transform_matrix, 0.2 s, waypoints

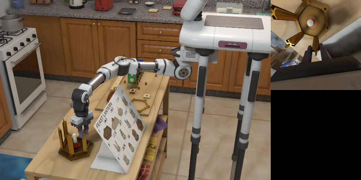R 661 510 140, 1 0 -100, -42 -91 0, 26. Base. Camera 51 1801 1181, 22 -84 -49, -97 -24 -2
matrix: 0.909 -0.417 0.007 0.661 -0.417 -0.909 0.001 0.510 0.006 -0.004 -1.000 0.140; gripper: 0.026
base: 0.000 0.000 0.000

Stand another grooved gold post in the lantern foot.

matrix: 0.909 -0.417 0.005 0.662 -0.417 -0.909 0.001 0.510 0.004 -0.003 -1.000 0.139; gripper: 0.041
